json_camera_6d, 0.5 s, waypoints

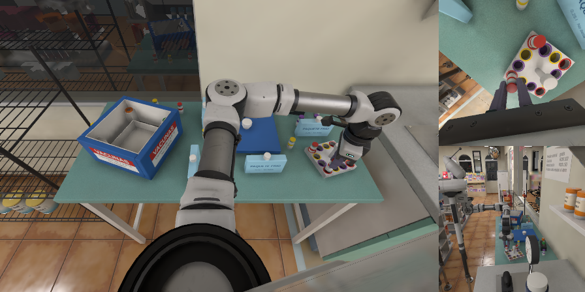R 376 53 627, 0 62 78, 47 -69 55, 21. Base. Head -16 52. Camera 597, 0 -62 -79
{"arm": {"position": [0.376, 0.053, 0.627], "rotation": [-0.882, -0.369, 0.294, 0.472, -0.691, 0.548], "gripper": 0.021}, "base": [0.000, 0.000, 0.000], "head": [-0.275, 0.905]}

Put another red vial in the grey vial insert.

{"arm": {"position": [0.375, 0.058, 0.634], "rotation": [-0.875, -0.380, 0.302, 0.485, -0.686, 0.542], "gripper": 0.013}, "base": [0.000, 0.000, 0.000], "head": [-0.275, 0.905]}
